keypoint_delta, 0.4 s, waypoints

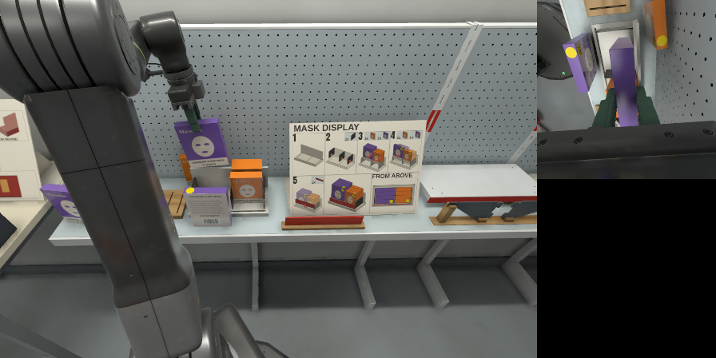R -196 358 614, 11 99 2, -2 -2 100, 24. Base. Head -36 42. Camera 653, 0 67 74, 100 0 0

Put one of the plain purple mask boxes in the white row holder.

R501556509498500524499502477 B500500500
